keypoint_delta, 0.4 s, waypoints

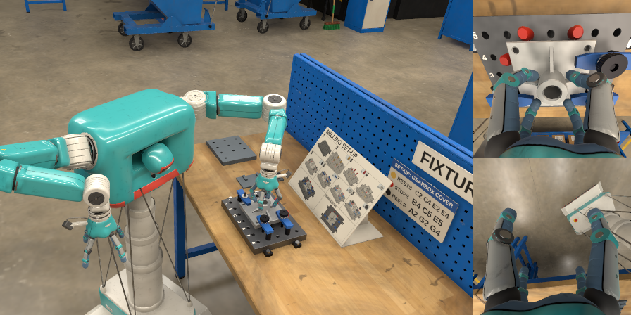R -332 913 921, -1 100 1, 49 0 87, 126, tips 0 -73 123, 72 0 123, 0 72 123, -72 0 123. L 167 979 1271, 0 100 0, 93 0 -36, 59, tips 0 36 123, 36 0 123, 0 -36 123, -37 0 123. Base. Camera 1079, 3 53 85, 100 -6 0

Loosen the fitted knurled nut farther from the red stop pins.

R500500500t500500500i500500500m500500500r500500500 L498476475484501468516501531t500500500i500500500r499500500 B500500500
